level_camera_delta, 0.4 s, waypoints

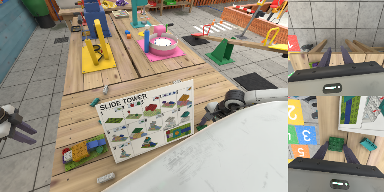R 329 592 258, 0 100 0, -23 0 97, 64. L -516 533 199, 0 100 0, -46 0 89, 41. Base. Head -29 50. Camera 611, 0 77 64, 100 0 0

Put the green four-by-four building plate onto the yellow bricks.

R500500500500500500483 L500500500 B500500500
